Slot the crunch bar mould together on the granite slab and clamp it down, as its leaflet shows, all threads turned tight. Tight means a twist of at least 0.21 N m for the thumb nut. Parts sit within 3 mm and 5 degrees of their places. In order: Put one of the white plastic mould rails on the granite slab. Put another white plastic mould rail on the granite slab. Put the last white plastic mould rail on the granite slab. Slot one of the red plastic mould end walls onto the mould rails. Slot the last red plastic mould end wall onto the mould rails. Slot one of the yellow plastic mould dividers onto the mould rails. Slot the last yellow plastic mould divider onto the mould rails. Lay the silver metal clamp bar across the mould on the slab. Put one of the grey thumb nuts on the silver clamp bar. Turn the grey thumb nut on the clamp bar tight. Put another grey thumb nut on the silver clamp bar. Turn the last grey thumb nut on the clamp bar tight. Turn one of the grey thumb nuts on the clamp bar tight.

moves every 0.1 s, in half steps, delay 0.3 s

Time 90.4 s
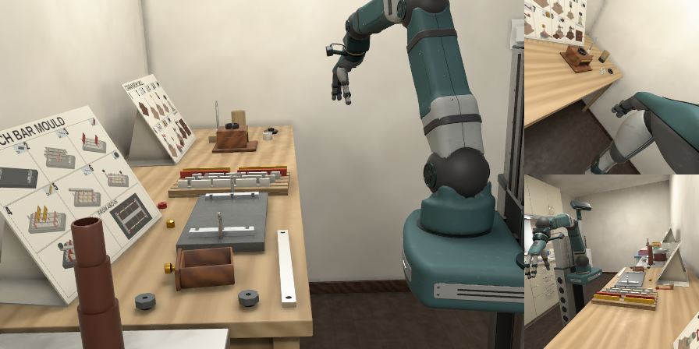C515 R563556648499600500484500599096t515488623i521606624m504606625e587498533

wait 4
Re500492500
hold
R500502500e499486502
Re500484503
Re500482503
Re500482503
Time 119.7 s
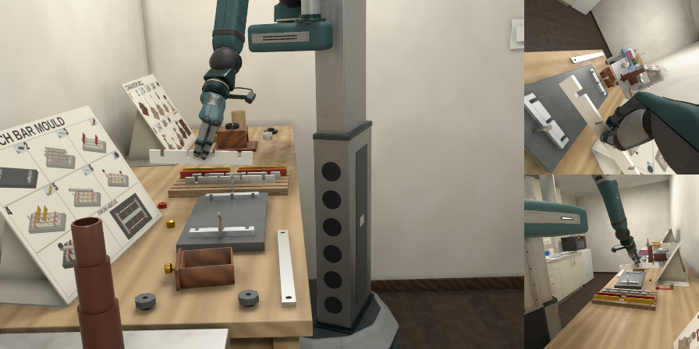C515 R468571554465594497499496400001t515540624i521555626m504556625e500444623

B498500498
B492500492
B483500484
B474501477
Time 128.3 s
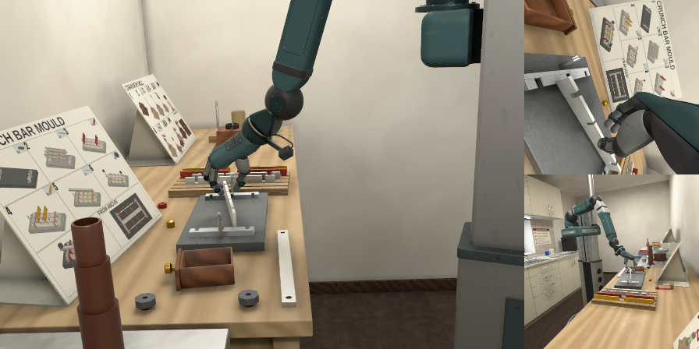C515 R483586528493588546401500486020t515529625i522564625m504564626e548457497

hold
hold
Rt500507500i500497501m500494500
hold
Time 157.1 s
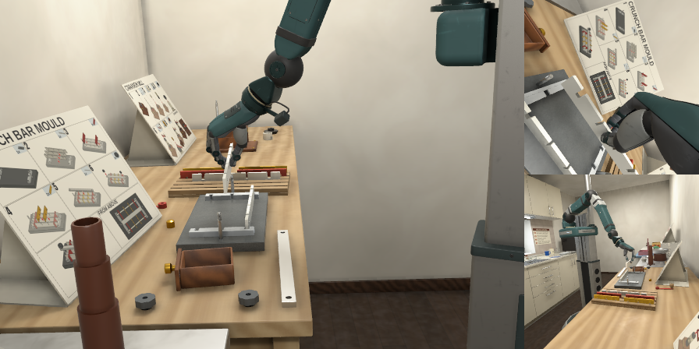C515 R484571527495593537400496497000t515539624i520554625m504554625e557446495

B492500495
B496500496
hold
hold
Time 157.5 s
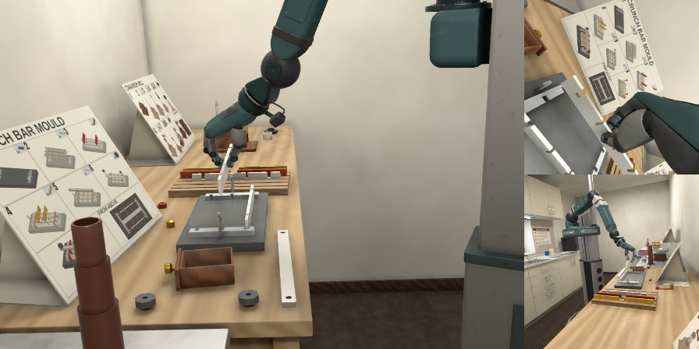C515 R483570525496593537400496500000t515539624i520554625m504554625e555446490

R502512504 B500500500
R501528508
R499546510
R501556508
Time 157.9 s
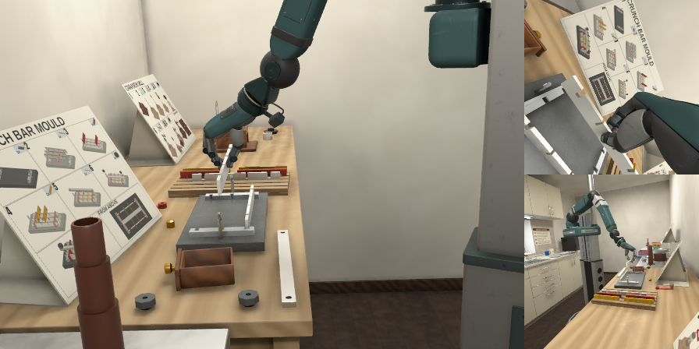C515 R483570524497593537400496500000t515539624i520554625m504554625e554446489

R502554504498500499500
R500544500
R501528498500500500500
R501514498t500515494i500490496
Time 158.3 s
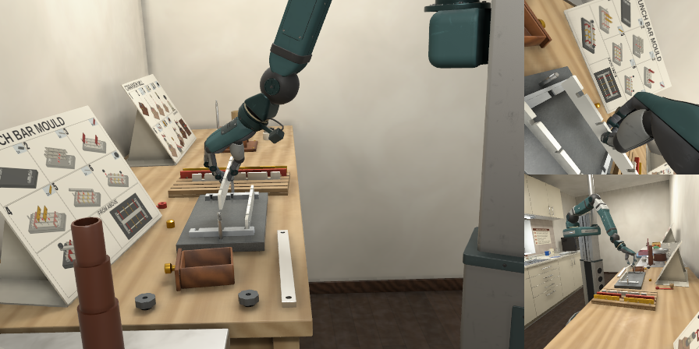C515 R482580526497593537400497500000t515539624i520554625m504554625e552454491

R500506500t499512496i500492497m501494497
hold
hold
Ri500493497
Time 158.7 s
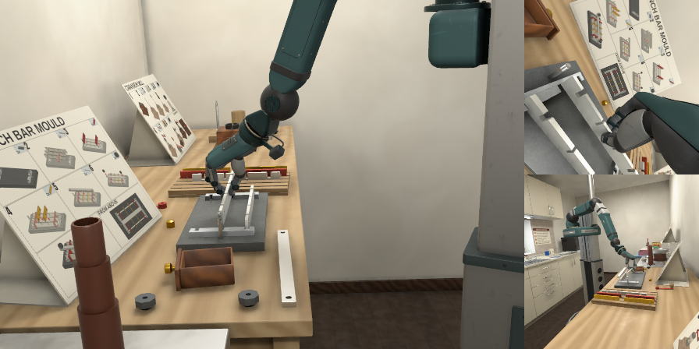C515 R483587526498593537400497501001t515539624i520554625m504554625e551460492

hold
hold
R499500502499502502500
R497504503
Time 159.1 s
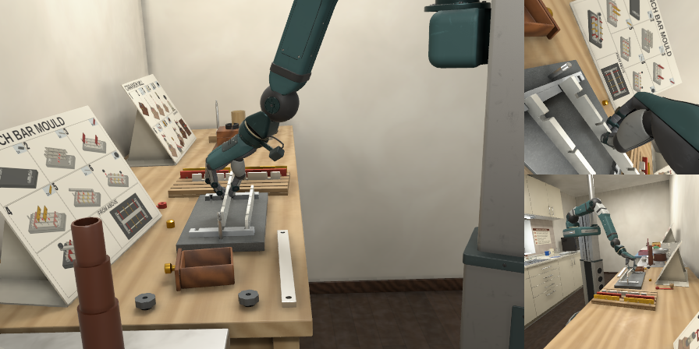C515 R483587526498593537400497501001t515538624i521554625m505554625e551461492

R499508502
R500508500
R500508500
R500508500
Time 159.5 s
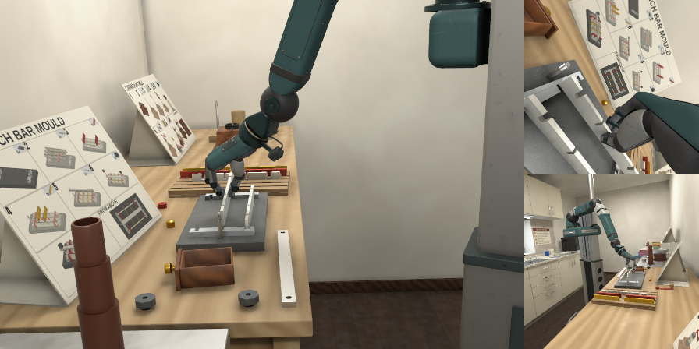C515 R482588527498593537400497502001t515538624i521554625m505554625e551461492

R500510500
R501510498
R500508497t500513495
R498506496
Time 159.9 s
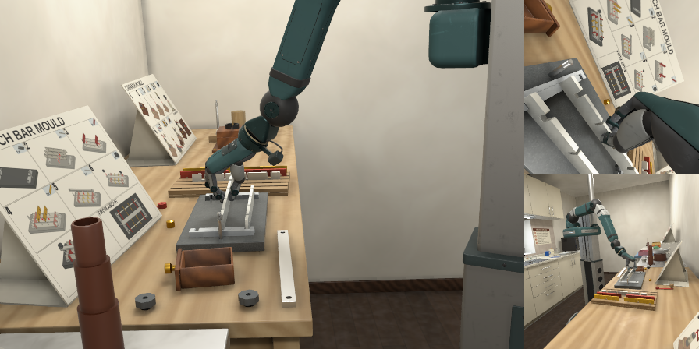C515 R482589527498593537400497502001t515538624i521554625m505554625e551463492

R498506496t501515494i499492497
R498504499t501513496i499493498
R500504500502500501500
R500504500
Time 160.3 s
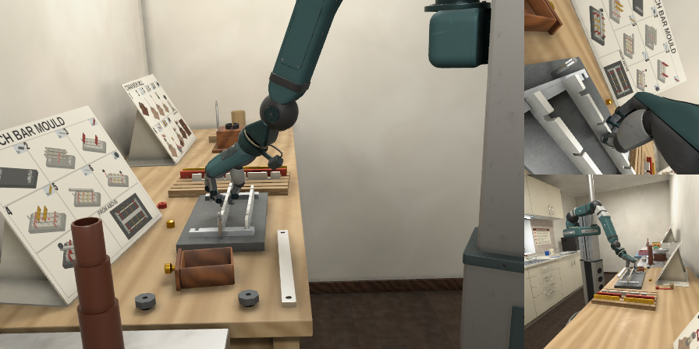C515 R482591526497593536400497501001t515538624i521554625m505555625e551465492

R502504501
Rt501515494i500492496
R502506501t501517493i500490496m500492496
R502508501t501519492i500489495
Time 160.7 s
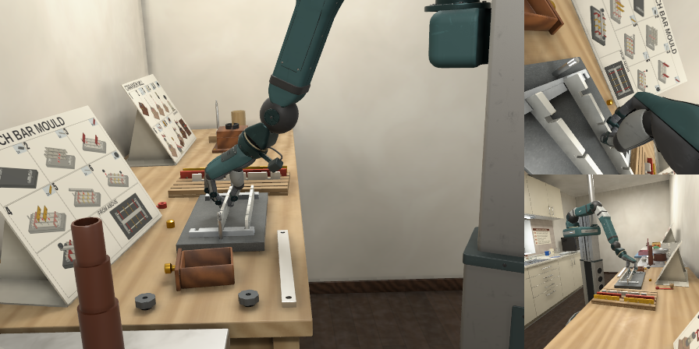C515 R482592526497593537400496501001t515538624i521554625m505555625e550466492

R503512500i499489496
R501514498
R500514500t502518493
R502514501
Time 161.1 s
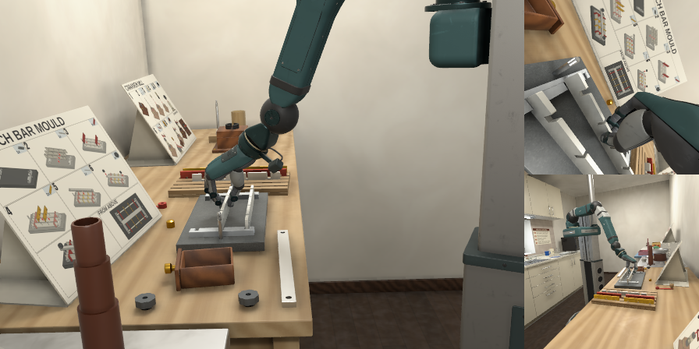C515 R482593526496593537400496501001t515539624i522554625m505555625e550466492

hold
hold
hold
R500504500
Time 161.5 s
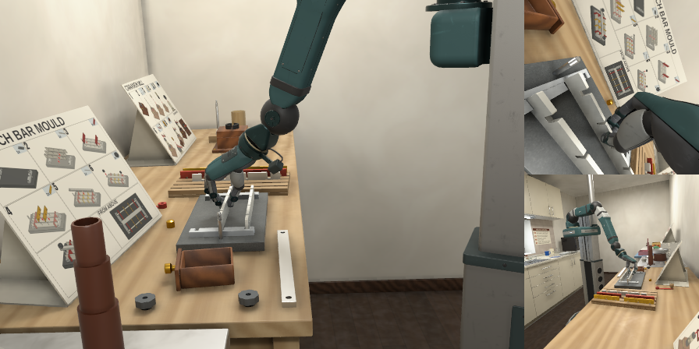C515 R481593526496593537400495501000t514539624i521554625m505554625e550467492

R500496500500500500500
R502496504
R502498507
R503502505t501513495i500493497m500494496
R503504503
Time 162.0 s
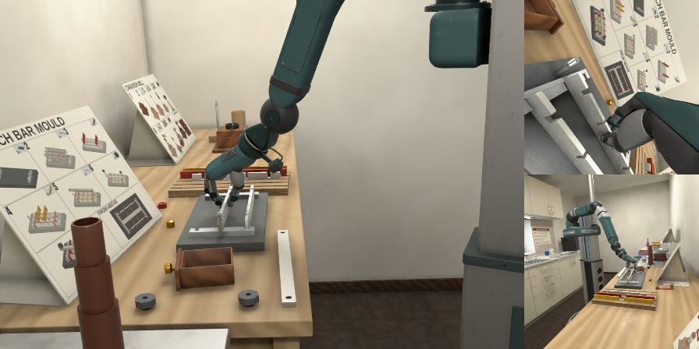C515 R481592526496593537400496501001t515539624i521554625m505555625e550466492

R499504502
R499506502500500500500t502514495m500493497
R499506502t501513495
R502504501m500494497
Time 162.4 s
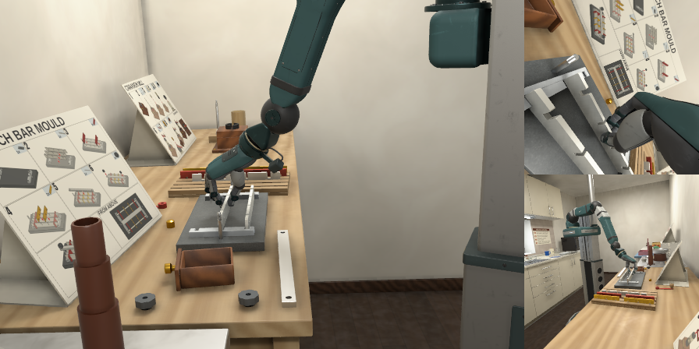C515 R482593527496593537400495502001t515539624i521555625m505555624e551466492

R502506501t501514495m500493497
R500508500t501513496m500494497
hold
Rt502515494i499492497
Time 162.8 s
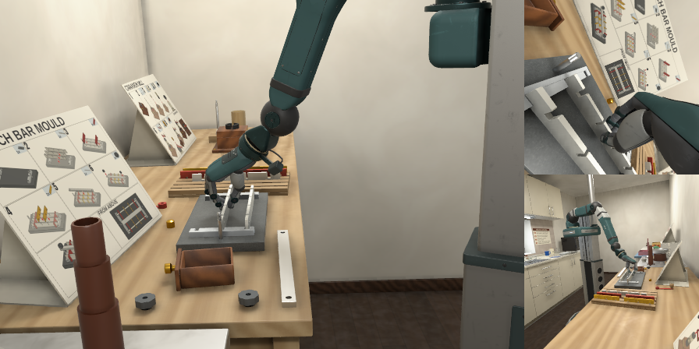C515 R482594527496593537400495501001t515539624i522555625m504555625e551468492

Rt502517493i499491496m500493496
Rt502519492i499490496m501492496
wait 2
R500500500m500492496
hold
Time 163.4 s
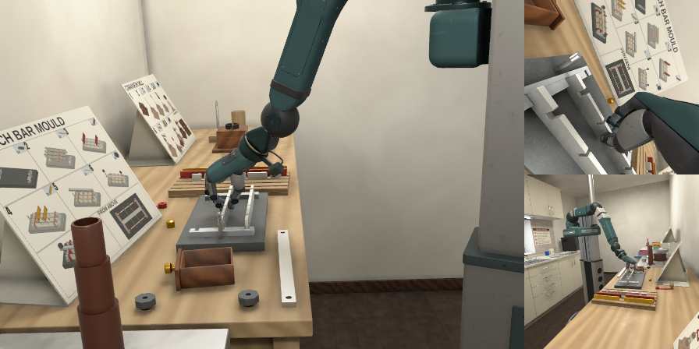C515 R482594527496593537400495501001t515539624i521554625m504554624e551468492

hold
hold
R500500500
hold
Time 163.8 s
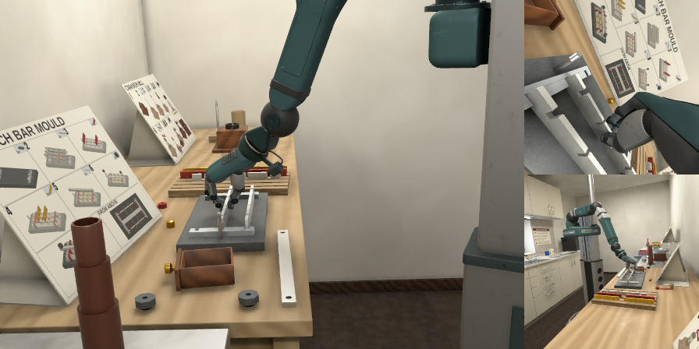C515 R482594527496593537400495502001t515539624i522554625m504554624e551468492

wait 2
Rt502513495i499493497m500494497
R500502500t501504499i500498499m500498499
R500506500t500499500i500501500m500501500
Rt500497500i500504500m500504500
Rt500495500i500507500m500506500
Rt500492500i500509500m500509500
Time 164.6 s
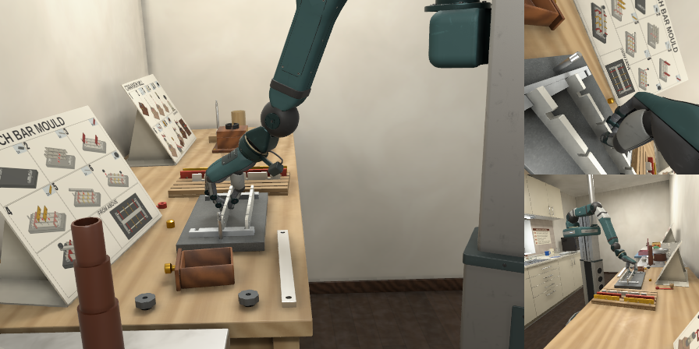C515 R482594527496593537400495501001t515538624i521555625m504555624e551468492

Rt500494500i500506500m500506500
Rm500503501
Rm500501501
hold
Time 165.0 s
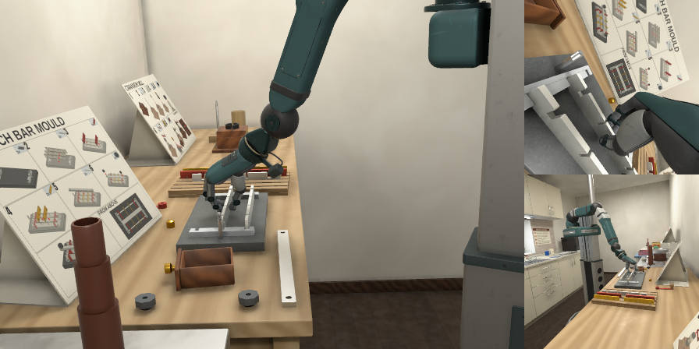C515 R482595527496593537400496501013t515533624i522561625m504561624e550469492

hold
Rt500500501
R502498501
R502496501
R500494500
R501484498
R501470498
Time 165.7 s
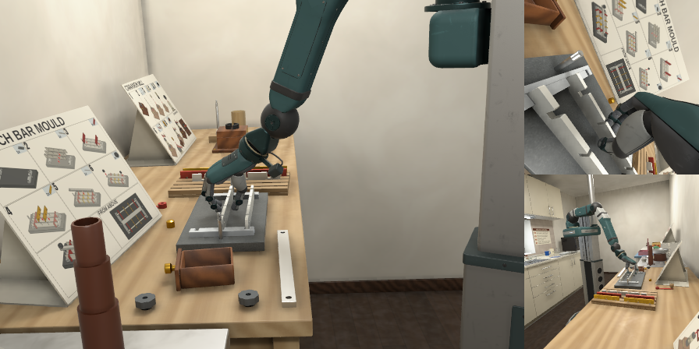C515 R482595527496593537400495502020t515529624i522564625m504564625e551469492

R500448500
R503432500
R508422497
R521426492
